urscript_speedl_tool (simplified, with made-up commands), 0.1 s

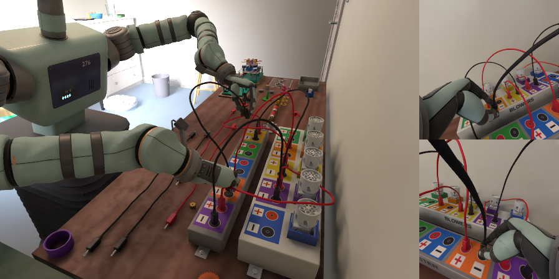R 35 364 418, 26 81 53, 90 0 -44, 2, tips 13 29 105, 14 49 106, 6 38 53. L 97 279 618, 9 84 -54, -91 28 29, 2, tips 11 -28 104, 13 -49 105, 5 -38 52. Base. Camera 437, -1 51 86, 100 1 0

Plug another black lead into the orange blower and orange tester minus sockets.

right: speedl(in_tool([-0.010, 0.003, 0.008, -0.10, 0.00, 0.14]), a=5)
right: rq_move(255)
right: set_thumb([0.000, 0.000, 0.000])
right: set_index([0.000, 0.000, 0.000])
right: set_middle([0.000, 0.000, 0.000])
left: speedl(in_tool([0.020, -0.198, 0.088, -0.41, 0.22, -0.30]), a=5)
left: rq_move(255)
left: set_thumb([0.000, -0.020, 0.000])
left: set_index([0.000, 0.020, 0.000])
left: set_middle([0.000, 0.000, 0.000])
set_base([0.000, 0.000, 0.00])
